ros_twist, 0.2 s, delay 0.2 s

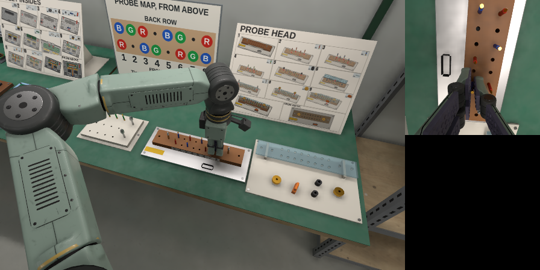R 681 -35 54, 0 0 -100, 100 9 0, 4. Base. Camera 280 -122 621, 60 20 -77, 30 -95 -1

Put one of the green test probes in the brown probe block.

twist: {linear: {x: -0.001, y: -0.001, z: 0.005}, angular: {x: 0.00, y: 0.00, z: 0.00}}
gripper: {position: 0.019}
cmd_vel: {linear: {x: 0.000, y: 0.000}, angular: {z: 0.00}}
